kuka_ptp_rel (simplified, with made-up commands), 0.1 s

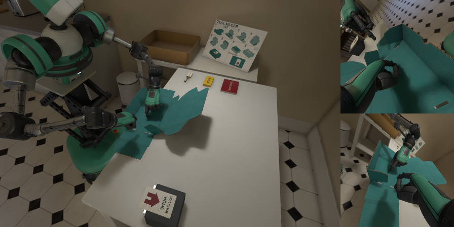R joints 47 51 -30 96 93 -74 -53, 534 -205 845, 9 12 -99, 25 96 14, 0, tips 33 78 94, 29 110 121, 5 41 64, -9 38 58, -22 38 55. L joints 68 25 -62 84 72 -73 -40, 547 20 780, 9 18 -98, -6 98 17, 0, tips 33 -78 94, 27 -100 125, 5 -40 64, -10 -38 59, -22 -37 54. Torso joints 187. Base. Camera 924 -643 1476, -28 67 -69, 92 39 1

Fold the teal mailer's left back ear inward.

R: PTP_REL {A1 2.85, A2 -2.47, A3 -2.45, A4 -0.65, A5 -2.75, A6 -1.61, A7 0.55}
L: PTP_REL {A1 -0.57, A2 3.37, A3 0.56, A4 2.30, A5 1.97, A6 1.12, A7 0.32}
L: SET_index({index_x 0.0, index_y -2.0, index_z -0.8})
